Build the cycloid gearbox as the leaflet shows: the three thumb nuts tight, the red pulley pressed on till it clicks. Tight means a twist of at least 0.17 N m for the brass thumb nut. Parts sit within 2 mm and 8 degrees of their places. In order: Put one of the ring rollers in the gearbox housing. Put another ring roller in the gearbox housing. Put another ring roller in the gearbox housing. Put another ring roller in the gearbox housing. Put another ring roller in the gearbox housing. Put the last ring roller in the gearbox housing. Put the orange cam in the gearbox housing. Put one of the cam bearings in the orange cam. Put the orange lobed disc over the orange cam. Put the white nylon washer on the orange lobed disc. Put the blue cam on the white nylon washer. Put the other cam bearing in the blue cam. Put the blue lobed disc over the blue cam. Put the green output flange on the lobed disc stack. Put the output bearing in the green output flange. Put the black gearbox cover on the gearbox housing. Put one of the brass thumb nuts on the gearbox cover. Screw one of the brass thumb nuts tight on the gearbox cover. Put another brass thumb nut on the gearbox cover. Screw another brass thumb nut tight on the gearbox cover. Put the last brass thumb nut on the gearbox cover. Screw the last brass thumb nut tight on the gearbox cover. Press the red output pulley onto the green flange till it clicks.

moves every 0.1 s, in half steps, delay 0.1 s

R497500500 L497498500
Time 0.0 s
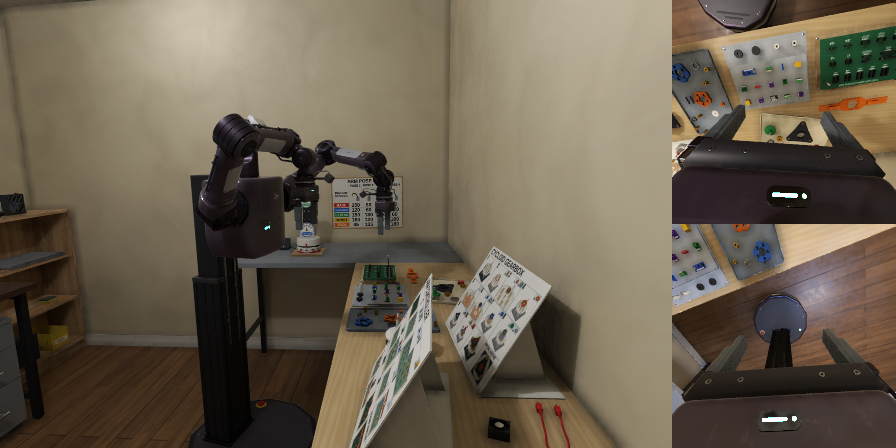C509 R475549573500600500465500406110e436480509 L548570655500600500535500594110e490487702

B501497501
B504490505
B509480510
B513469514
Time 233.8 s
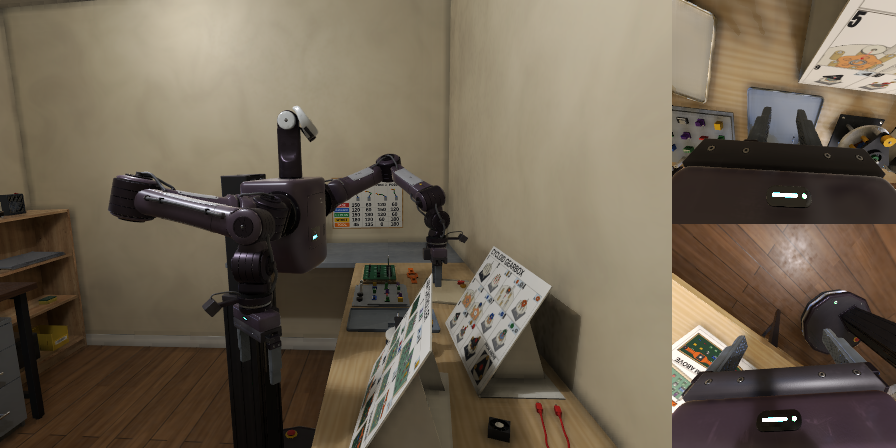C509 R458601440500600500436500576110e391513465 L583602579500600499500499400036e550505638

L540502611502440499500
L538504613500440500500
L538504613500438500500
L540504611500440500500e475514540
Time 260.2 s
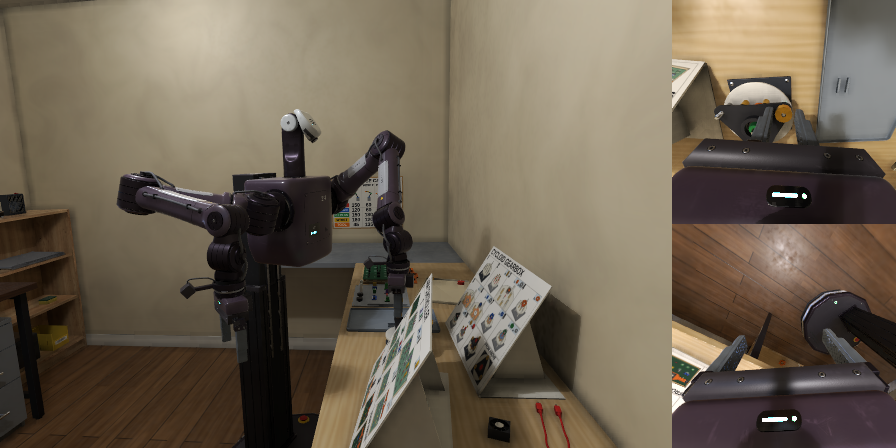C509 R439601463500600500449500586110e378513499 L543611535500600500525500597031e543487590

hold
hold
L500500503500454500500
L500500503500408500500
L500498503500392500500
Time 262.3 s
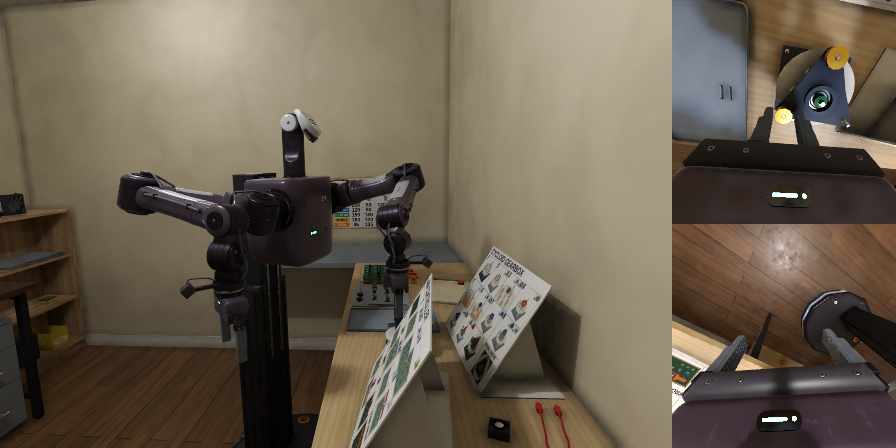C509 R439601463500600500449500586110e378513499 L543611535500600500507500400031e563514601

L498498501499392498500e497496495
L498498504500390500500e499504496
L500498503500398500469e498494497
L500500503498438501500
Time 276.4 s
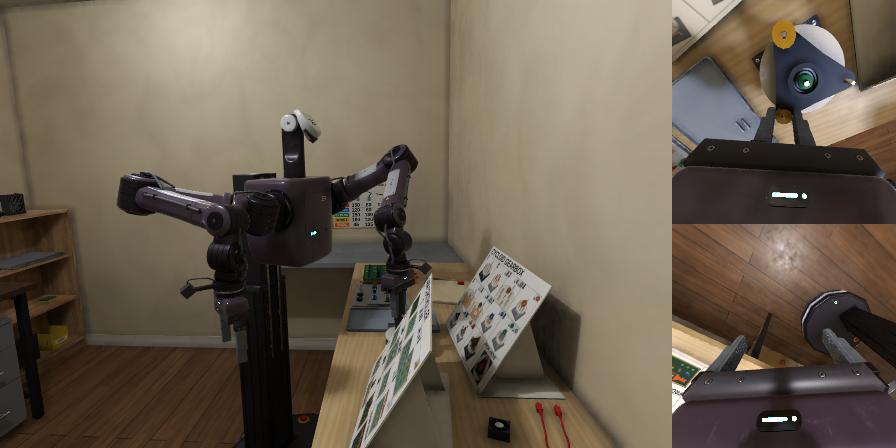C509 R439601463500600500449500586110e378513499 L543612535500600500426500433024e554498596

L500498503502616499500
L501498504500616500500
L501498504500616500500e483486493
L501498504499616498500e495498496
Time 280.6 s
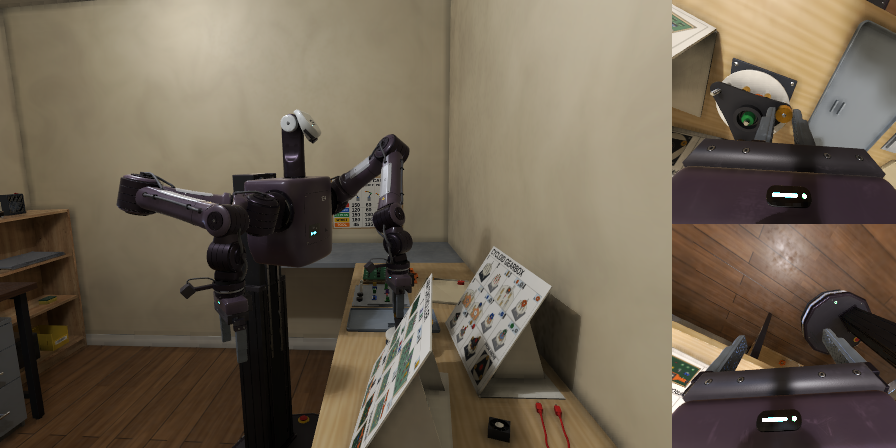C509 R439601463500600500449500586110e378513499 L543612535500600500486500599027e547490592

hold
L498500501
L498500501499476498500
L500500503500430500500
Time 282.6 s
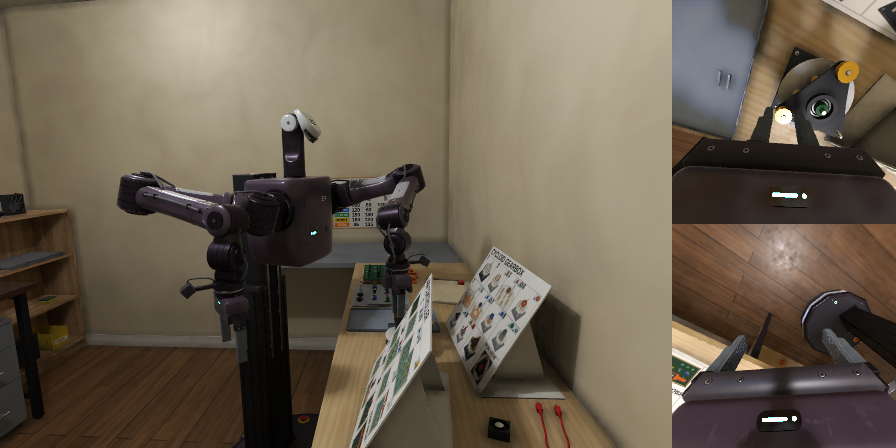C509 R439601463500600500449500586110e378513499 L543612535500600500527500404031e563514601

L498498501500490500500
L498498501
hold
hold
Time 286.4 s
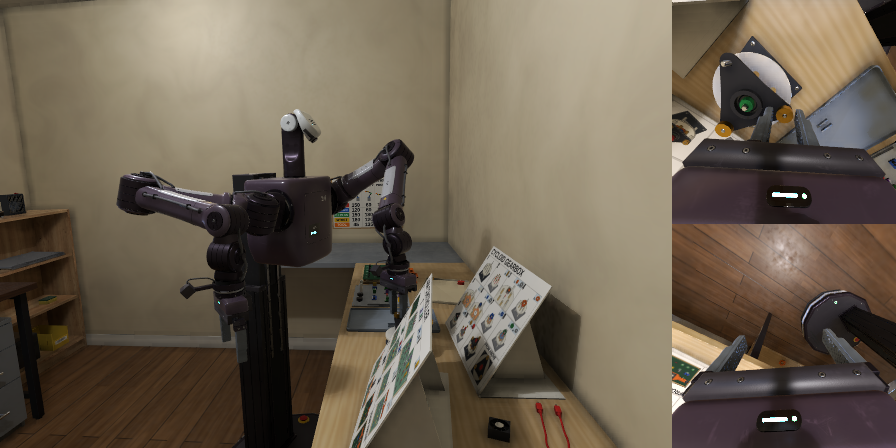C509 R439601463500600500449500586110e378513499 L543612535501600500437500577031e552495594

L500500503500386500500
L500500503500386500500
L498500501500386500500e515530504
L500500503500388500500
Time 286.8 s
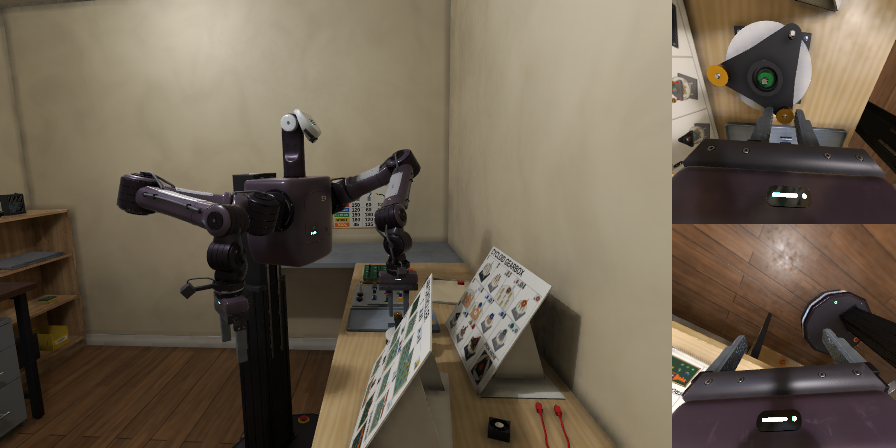C509 R439601463500600500449500586110e378513499 L543612535500600500400500501031e558503598

L500500503499388498500
L500502503499386498500
L498502504500386500500e511530502
L500500503500386500500
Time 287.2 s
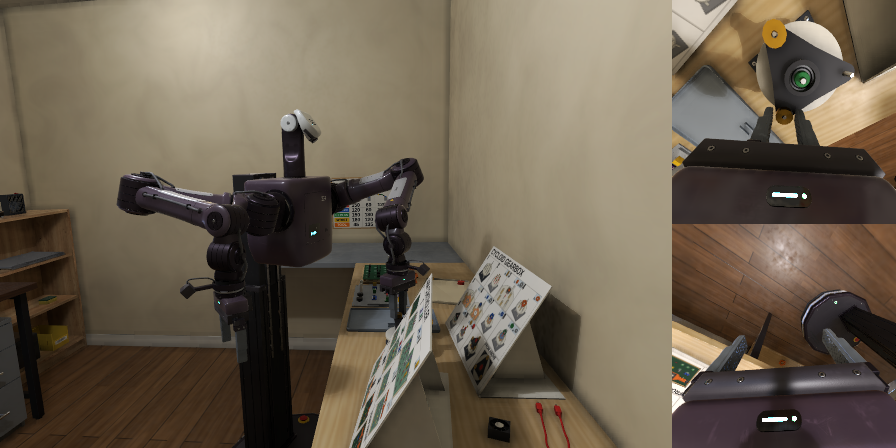C509 R439601463500600500449500586110e378513499 L543612535501600500434500425031e562510599

L498500501500386500500
L497500502500386500500e504512502
L500500503500386500500e500500500
L500500503500386500500e499496498
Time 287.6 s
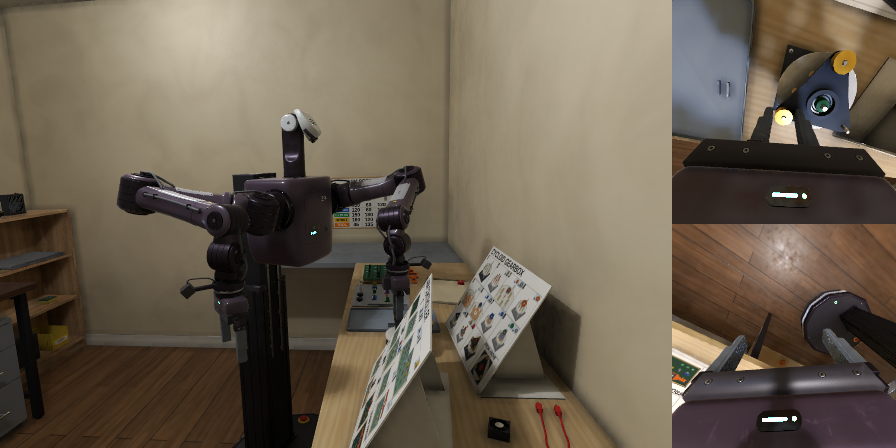C509 R439601463500600500449500586110e378513499 L543613535500600500516500401031e563515600

L500500503500396500469e499504496
L500500503500436500500
hold
L498498501500496500500
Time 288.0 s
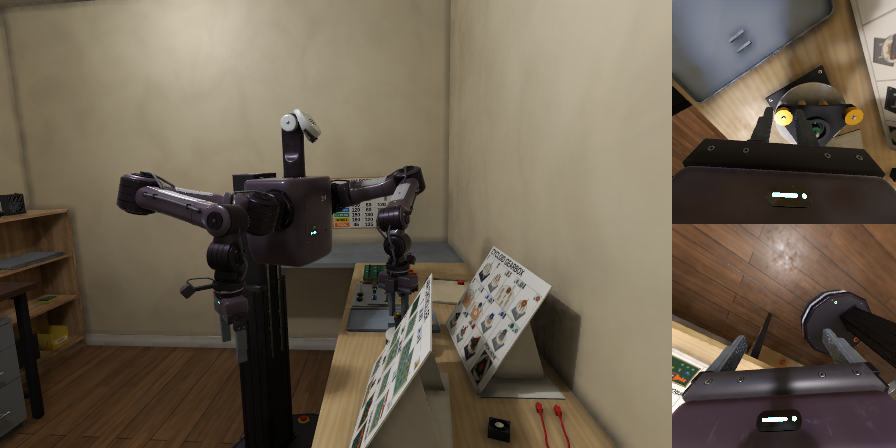C509 R439601463500600500449500586110e378513499 L543613535500600500576500435030e563516600

hold
hold
L500498500497508500500
L500498500497544500500
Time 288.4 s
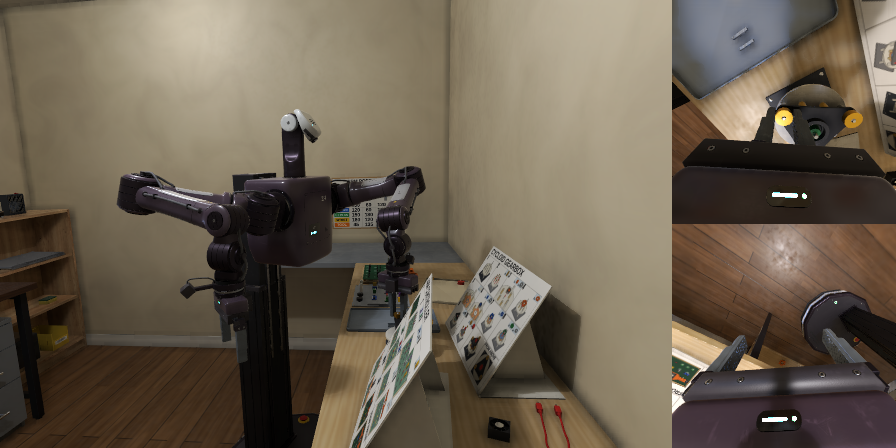C509 R439601463500600500449500586110e378513499 L543613535500600501577500437024e563516600

L501498502500586500500e490474493
L501498502500604500500
L500498503499608498500
L500498503499608498500e486468490
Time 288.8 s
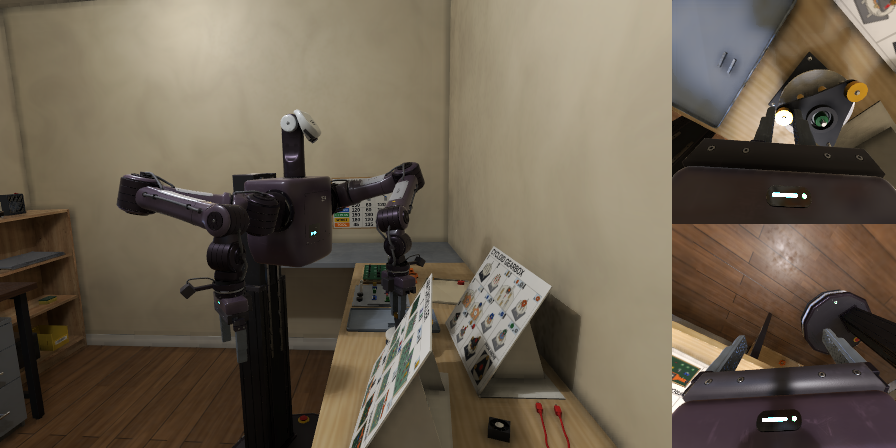C509 R439601463500600500449500586110e378513499 L543613535500600500536501407025e562512599

L500498503500608500500
L498498501500606500500
L500498503500606500500e481470487
L500498503500606500500
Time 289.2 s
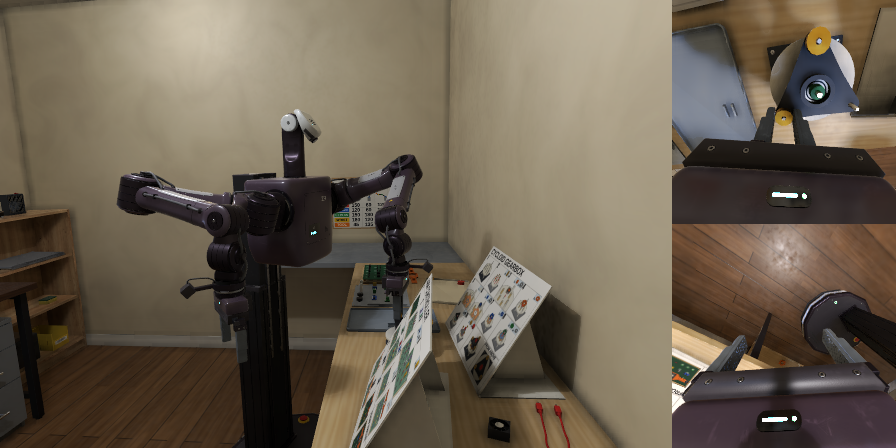C509 R439601463500600500449500586110e378513499 L543613535500600500457500410025e559506598

L498498504500606500500
L500498503500606500500e475468486
L500498503502606499500
L500498503502606499500
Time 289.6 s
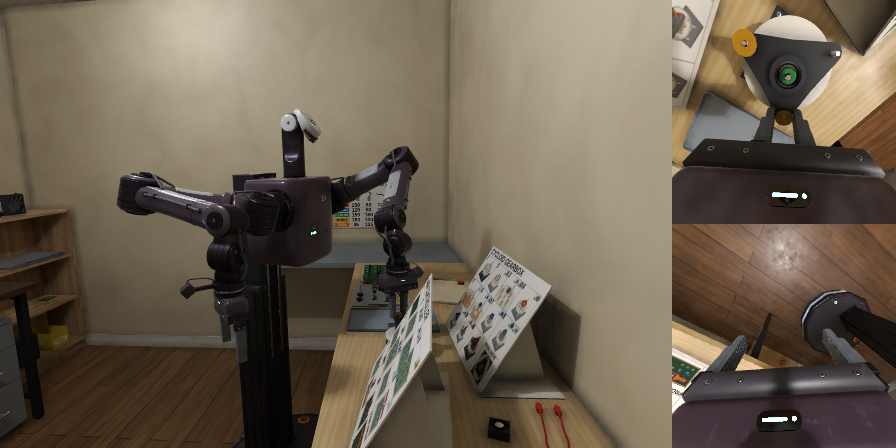C509 R439601463500600500449500586110e378513499 L543613535500600500405500469025e555499595

L500498503500606500500
L500498503500606500500
L501498504499606498500
L501498502500606500500e485488493
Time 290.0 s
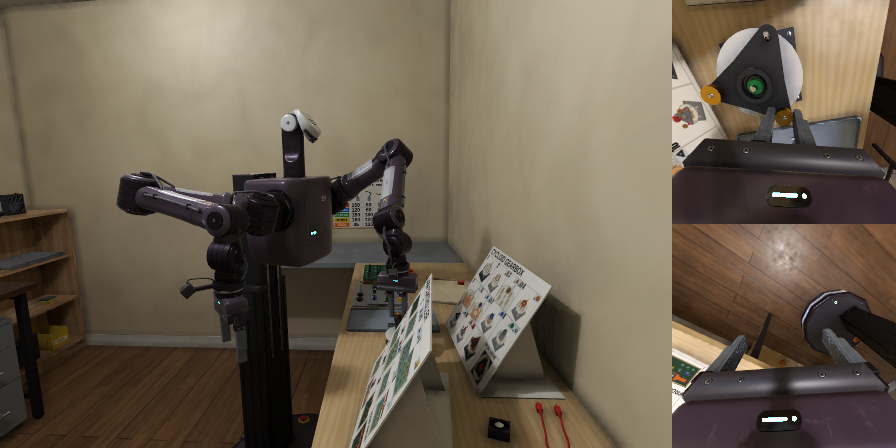C509 R439601463500600500449500586110e378513499 L542613535500600500412500547024e549493592

L501498502500606500500e499500498
L501498502500604500500e504504499
L501498502500598500500e499500498
L498498501500562500500
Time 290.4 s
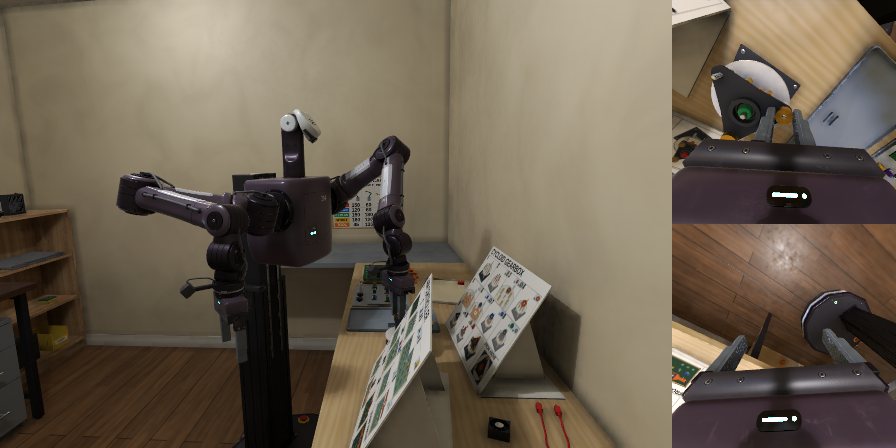C509 R439601463500600500449500586110e378513499 L543613535500600500472500596025e548492592

hold
L497498502500504500500
hold
L498498501500502500515
L498498501500500500507
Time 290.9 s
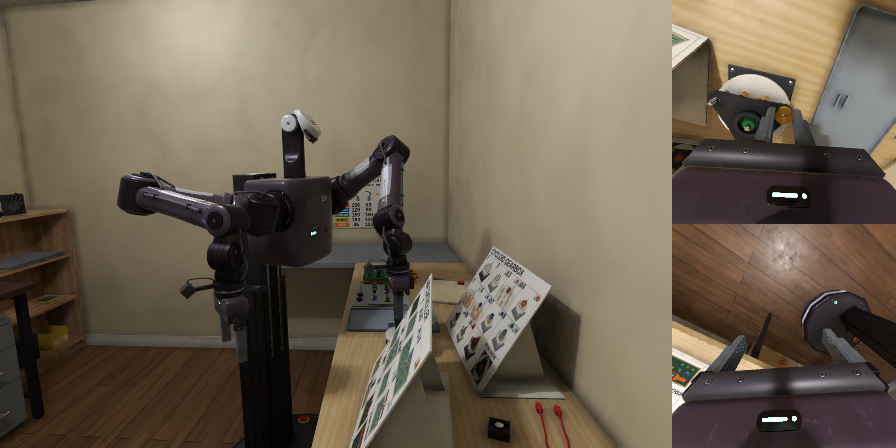C509 R439601463500600500449500586110e378513499 L543613535500600500499500600024e547491591

hold
hold
L501496504
L502478506
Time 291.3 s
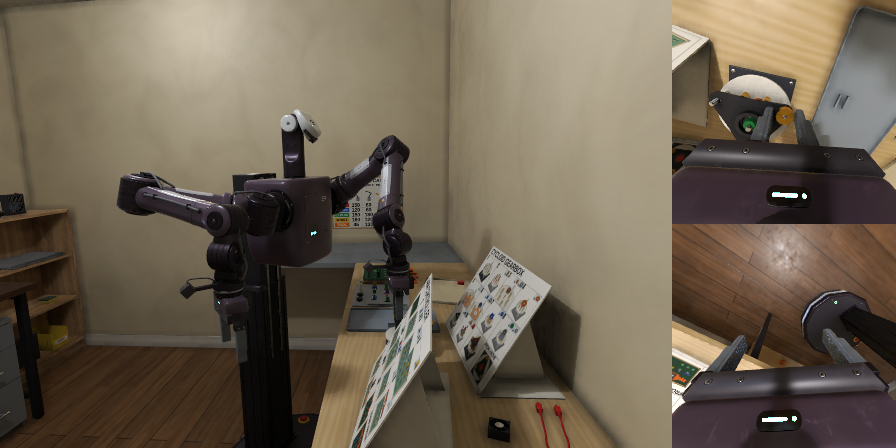C509 R439601463500600500449500586110e378513499 L543613535500600500499500600031e547491591

L504458509498492501505
L517456527498464501500
L532464548500436500500
L540480560500420500500
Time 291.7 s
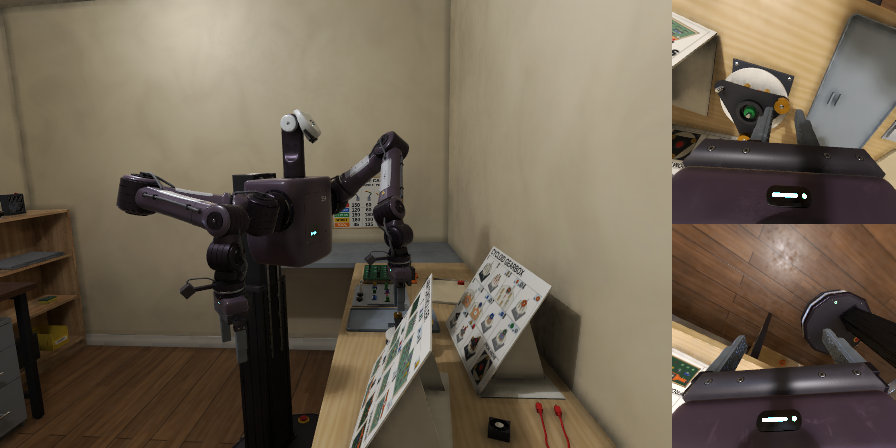C509 R439601463500600500449500586110e378513499 L544606537500600500487500599031e548487597

L543496560500416500500
L543504560500416500500e542528563
L543502560500414500500e541534569
L542502563500414500500e531530564
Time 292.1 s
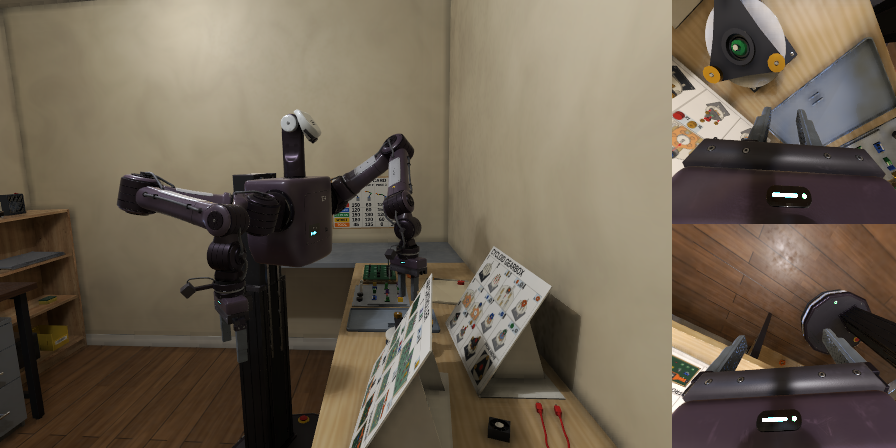C509 R439601463500600500449500586110e378513499 L554604550500600500431500572036e556490612

L542502563500414500500e530538570
L542502563500414500500e525540570
L544504562500414500500
L543502560502414499500e514538564
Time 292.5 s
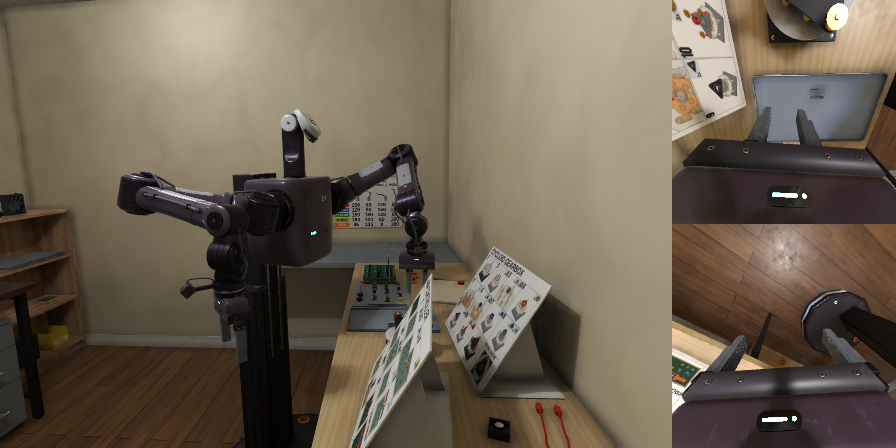C509 R439601463500600500449500586110e378513499 L563604563500600499401500514036e562498629

L543502560502414499500e510540566
L544502562500414500500e501530560
L543502560500416500500e496520557
L543502560500416500500e494522553
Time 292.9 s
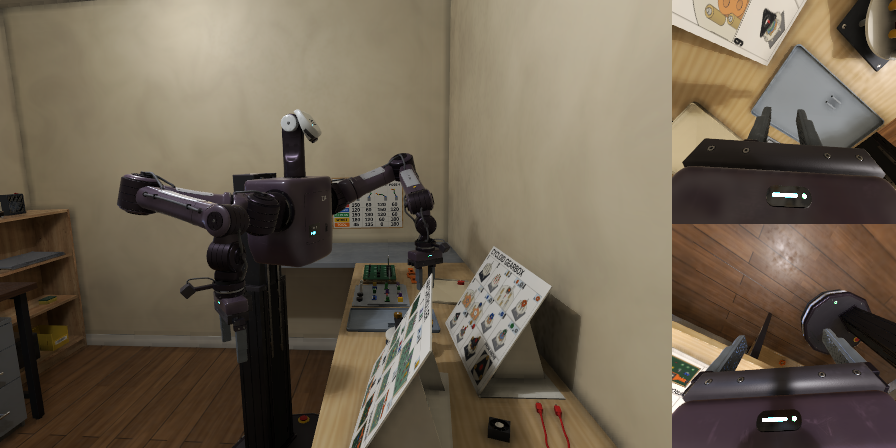C509 R439601463500600500449500586110e378513499 L573605577500600500414500450036e564505644

L539504558500420500500e492518547
L531502547500436500500
L523500533502456499500
L512500516502476499500
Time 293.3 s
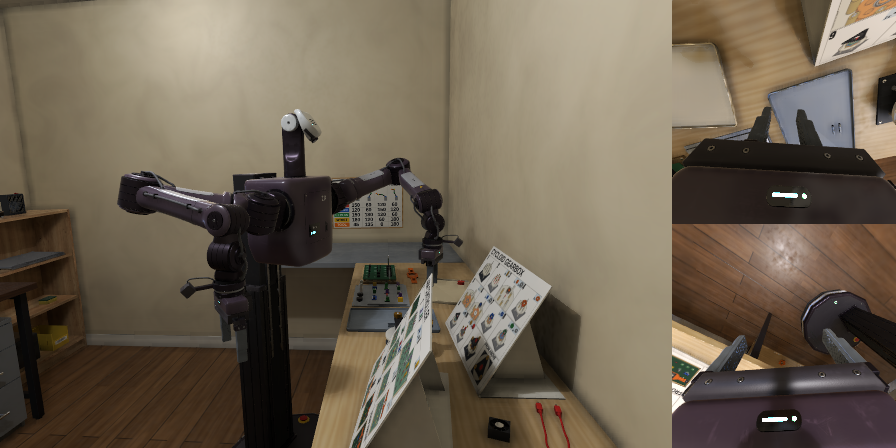C509 R439600463500600500449500586110e378513499 L581606589500600500456499410036e562509655

hold
L498498501
hold
B499501501
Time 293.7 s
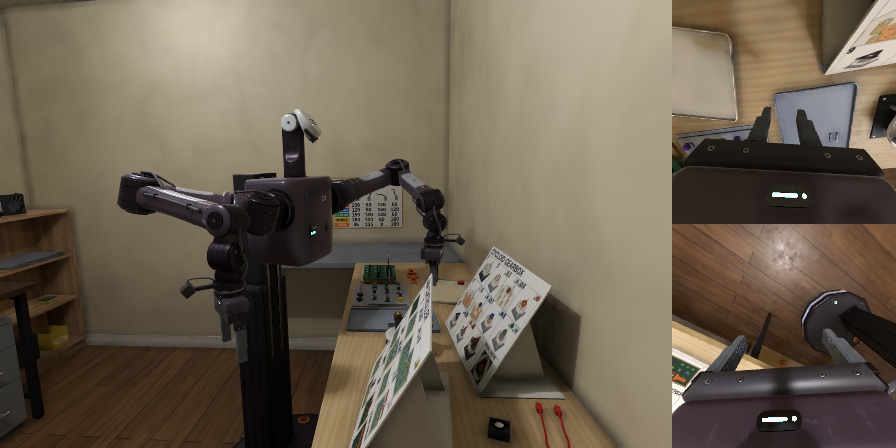C509 R439601463500600500449500586110e378513499 L583606591500600500466500406036e561510656

B495504511
B487510529
B479516544
B475519549
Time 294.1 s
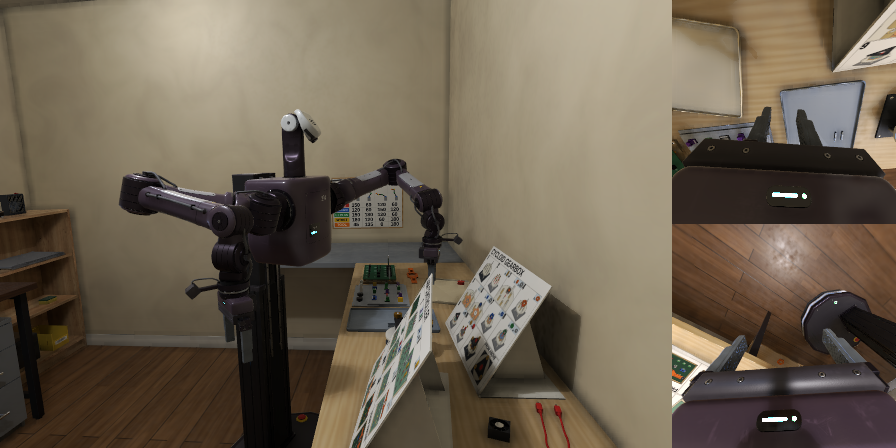C509 R443601464500600501446499584110e380513499 L581606598500600501469501405036e557510663

B478517544
B485511530
hold
hold
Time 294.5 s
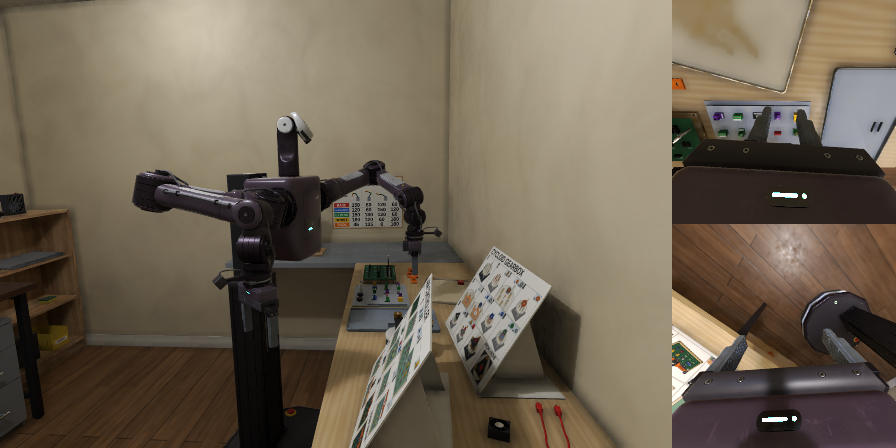C509 R452600477500600500436501576110e386513500 L572606627500600499482500402036e541510686

hold
hold
hold
hold
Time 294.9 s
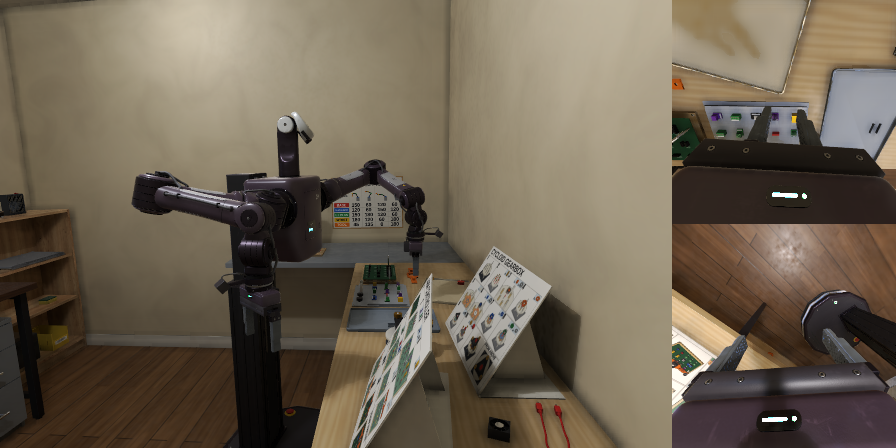C509 R453601474500600501436499576110e386513500 L573606624500600501481501402036e541510685

hold
hold
L508504519
L520510542
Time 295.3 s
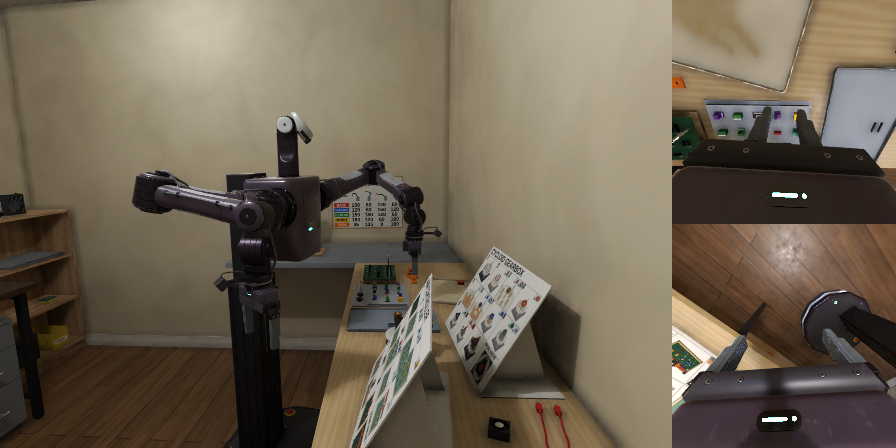C509 R453600475500600500436500576110e386513500 L573606625500600500481500402036e541510686

L534516572
L544522594
L550526602
L551526603
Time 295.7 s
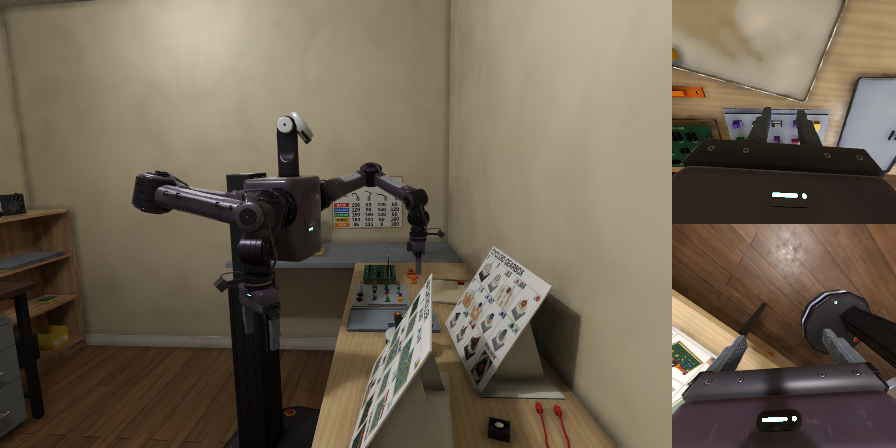C509 R453601475500600500436500576110e386513500 L580609639500600500481500402036e537513693

L550526602
L550526602e491532519
L551524603e495532513
L549524603e502528503
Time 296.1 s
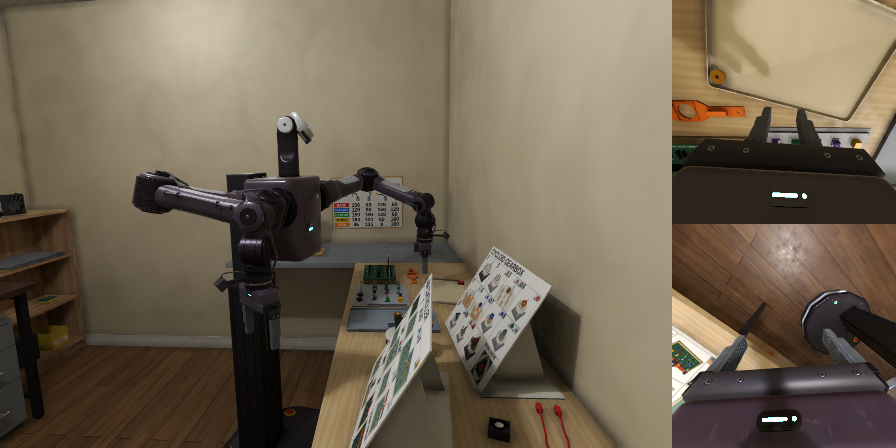C509 R453601475500600500436500576110e386513500 L591615662500600500481500402036e533519698

L544520589e506524498
L537518577
L528512554
R497500500 L517508534
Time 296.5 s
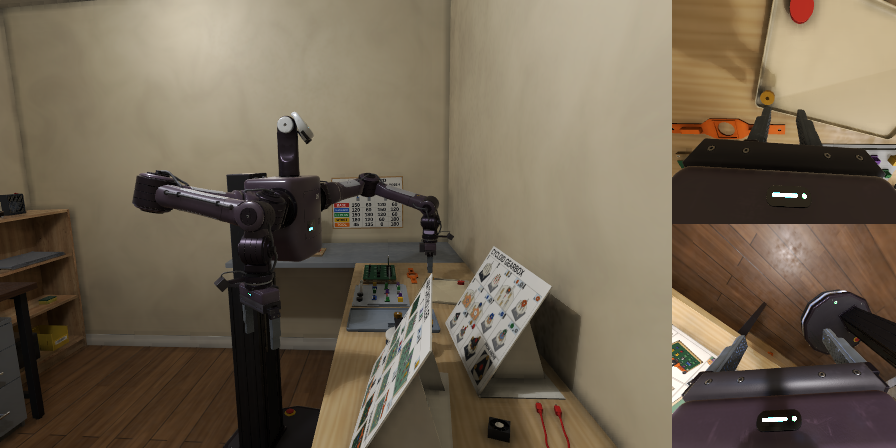C509 R453600475500600500436500576110e386513500 L601621682500600500481500402036e534524698

L506502515
hold
hold
hold
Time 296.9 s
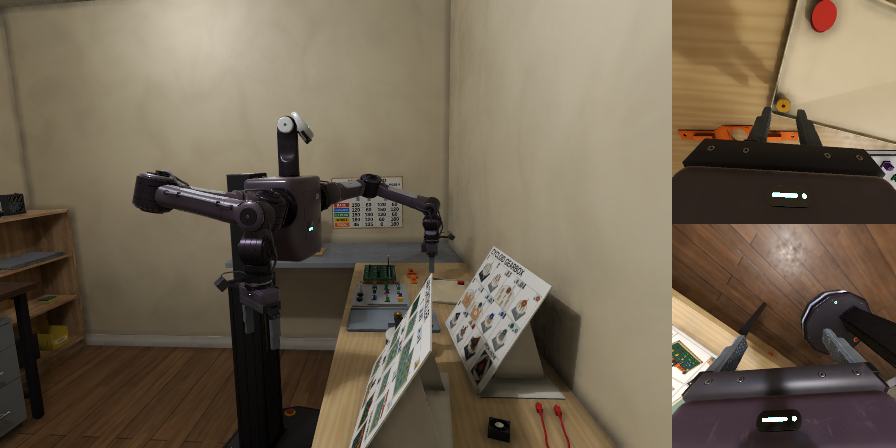C509 R453600475500600500436500576110e386513500 L604622687500600500481500402036e535525697

L498498501
hold
L498500501500490500500
L497502500500470500500
L497506500500452500500
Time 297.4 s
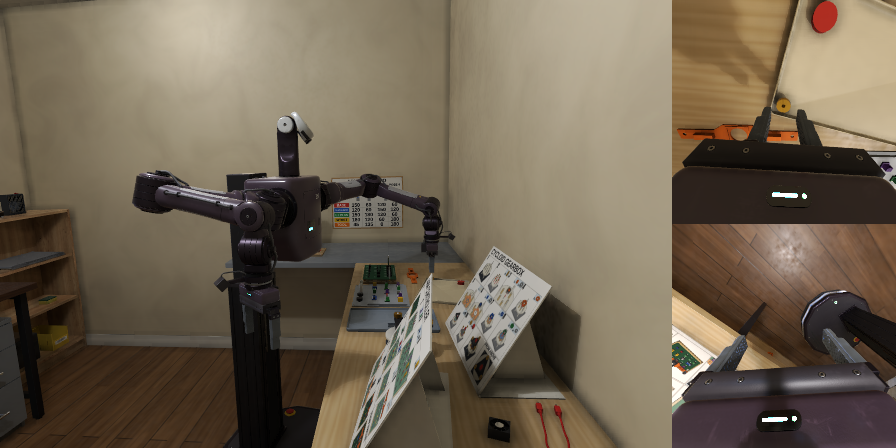C509 R453600475500600500436500576110e386513500 L604622687500600500484500401036e535525697

L497512502500440500500
L495518503500446500500
L497524502499464498500
L498528501499482498500
